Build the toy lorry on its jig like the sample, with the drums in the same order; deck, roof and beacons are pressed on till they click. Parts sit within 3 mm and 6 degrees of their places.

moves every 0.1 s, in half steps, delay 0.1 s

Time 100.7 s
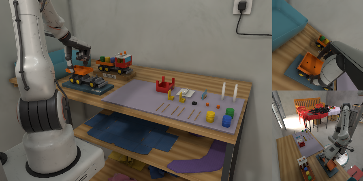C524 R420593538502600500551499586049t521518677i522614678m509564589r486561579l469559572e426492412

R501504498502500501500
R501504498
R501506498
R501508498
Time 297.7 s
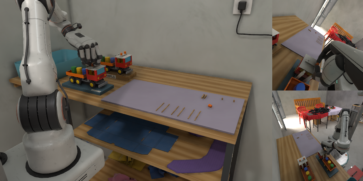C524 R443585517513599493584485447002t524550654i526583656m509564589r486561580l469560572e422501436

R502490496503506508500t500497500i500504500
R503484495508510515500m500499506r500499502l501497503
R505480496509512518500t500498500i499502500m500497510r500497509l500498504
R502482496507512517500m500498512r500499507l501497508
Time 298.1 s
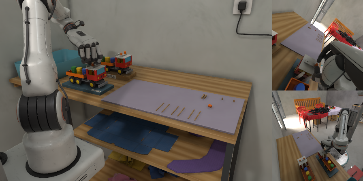C524 R443583517506600496582493443006t524547654i526587657m509563592r486560581l469558574e424500434

R501488498505506512500m500500509r500499504l501499505
Rm500500503r500500503
R500496496500500500500m500500503l500500502
Rt500503501i500497500m500500504r500499506l501499505
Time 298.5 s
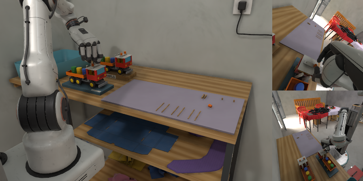C524 R442581517499600499579500439007t524546654i525588657m509561602r486558588l469556580e426499432

Rt501505501i501495500
R501500498i501495500m500501502
Rt500504500i500495500
Rt500503500i500495500
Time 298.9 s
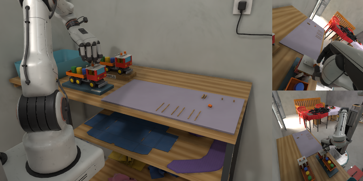C524 R442582517499600499579500439001t525551655i526583657m509561605r486557593l470555585e425499432

Rt500503500i501495500
Rt500503500i501494500
Rt500504500i501494500
Rt500504500i500499500
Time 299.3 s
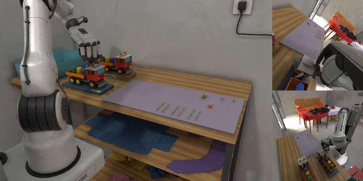C524 R442582517499600499579500439000t524554655i527577657m509562605r486557594l470555585e425499433

Rt500502498i500497498
R501500498m500500498r500500498l500501498
R501506498t500503498i500495498m500500496r500500497l500501497
R501510498i501496499m500500496r500500496
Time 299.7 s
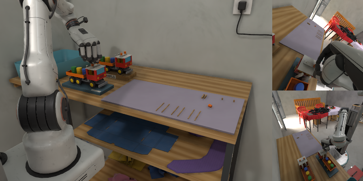C524 R442582517499600499579500439000t524556654i527575656m509562604r486557593l470556584e425499432

R501512498m500500497r500501497l500500498
R499514497i501497499m500500497r500501497l500500498
R499518497t501504499i500496499l501500498
R499520497t501504499m500500497r500500498l501501498
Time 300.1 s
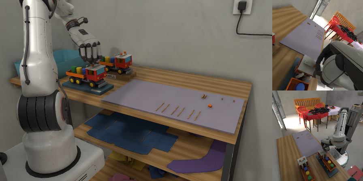C524 R443583517500600499579500439000t524557653i527574655m509562600r486558588l469556581e426499433

R499520497t501505499i500495499r500500498l501501498
Rm500500498
Rt501506499i501494499m500500498r499501498l500500498
hold
R499518497t501507498i501493498m500501498r500501498
R499512497l500501499
R499506497t501508498i501492498m500500498r500501498l500501498
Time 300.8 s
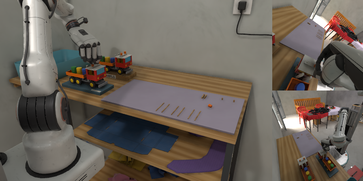C524 R443583517500600500579500439000t524557652i527573654m509562596r486559585l469557577e425499432

R499502497t502509497m500500498
R500496496i502491496r499501498
R505486494t502510496m500500498l501500499
R515480492500498500500t502510495l500500499
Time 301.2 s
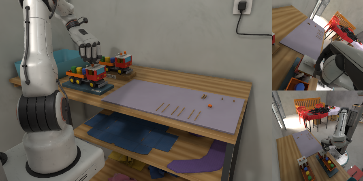C524 R443582517500600499579500439000t524557654i527573655m510563593r486560583l469558575e426499432

R539484482500494500500t501505497i500497497m500500502r500499502l501499502
R563496470502492501500t500494500i498507500m499499508r500501505l500500504
R582506460502486501500t500487502i498515501m499498511r500499507l500499505
R591512455503480499500t500487503i497514502m500498507l500499503
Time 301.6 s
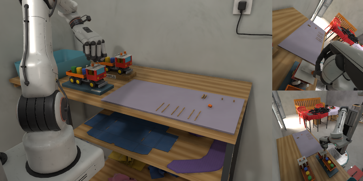C524 R451580514499600499582500442000t524557653i527575655m509562595r486559585l469557577e428497427

R594516455504476497500t500492501m500499504r500499503l500500503
R597518454504472497500m500501503r500500503l501500502
R594518455503472499500i500501500r500500503l501500502
R597516454504472497500l501500502
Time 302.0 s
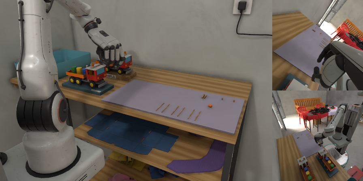C524 R471584505498600501591502458008t524545655i525589657m509560604r486559590l469557581e432492413

R596516455505472498500r500499502l501499502
R597518454505472498500
R597518454505472496500r500499501
R597518454505472496500r500499501l501499501
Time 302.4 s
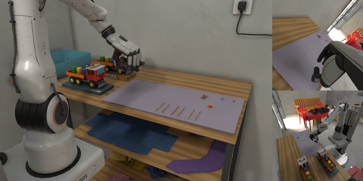C524 R491588495496600503597504478010t524544655i525589657m509561605r486558593l470556584e433490401

R597518454505472496500
R596516455505472496500
R596516455504472497500
R594516455504472497500
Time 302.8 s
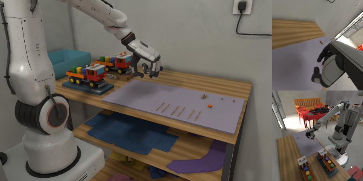C524 R512592486496600506600504500010t524545655i525589657m509561605r486557594l470555585e432489395

R594520455505472496500
R596518455505474496500
R587516460504476497500
R579514462504478497500
